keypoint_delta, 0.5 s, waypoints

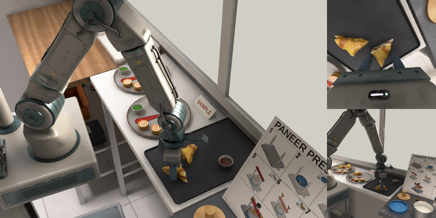R -5 878 727, 0 100 1, -12 1 -99, 55. Base. Camera 1768, -3 65 76, 100 5 0

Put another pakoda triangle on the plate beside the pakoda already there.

R500502500499501494501501506 B500500500
